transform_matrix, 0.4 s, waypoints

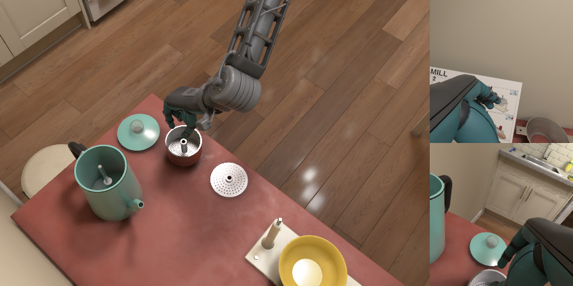R 399 -589 119, 21 0 -98, 1 -100 0, 12, tips 15 28 125, 15 66 126, 6 44 74, -10 41 66. L 486 14 338, 23 -61 -76, -93 -37 2, 96, tips 15 12 123, 21 -106 124, 4 -106 125, -13 -107 122. Camera 705 -238 915, -37 -29 -88, -65 76 2
right matrix: 0.977 0.007 0.215 0.399 0.007 -1.000 0.000 -0.589 0.215 0.001 -0.977 0.119; gripper: 0.012; thumb: 0.015 0.028 0.125; index: 0.015 0.066 0.126; middle: 0.006 0.044 0.074; ring: -0.010 0.041 0.066
left matrix: 0.300 -0.927 0.226 0.486 -0.700 -0.375 -0.608 0.014 0.648 0.024 -0.761 0.338; gripper: 0.096; thumb: 0.015 0.012 0.123; index: 0.021 -0.106 0.124; middle: 0.004 -0.106 0.125; ring: -0.013 -0.107 0.122

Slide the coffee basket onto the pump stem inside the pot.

right matrix: 0.985 0.005 0.174 0.383 0.005 -1.000 0.003 -0.585 0.174 -0.002 -0.985 0.094; gripper: 0.011; thumb: 0.014 0.028 0.125; middle: 0.006 0.043 0.074
